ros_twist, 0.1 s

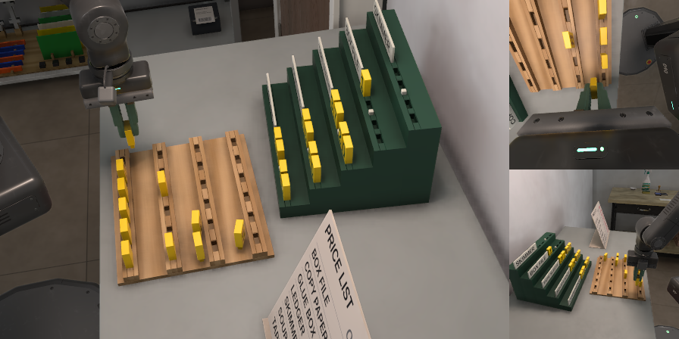R 331 -136 100, 0 0 -100, -91 41 0, 11. Base. Camera 49 -1020 901, 36 60 -72, 82 -57 -6

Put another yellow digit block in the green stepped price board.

twist: {linear: {x: 0.168, y: -0.139, z: 0.089}, angular: {x: 0.02, y: -0.01, z: -0.08}}
gripper: {position: 0.000}
cmd_vel: {linear: {x: 0.000, y: 0.000}, angular: {z: 0.00}}
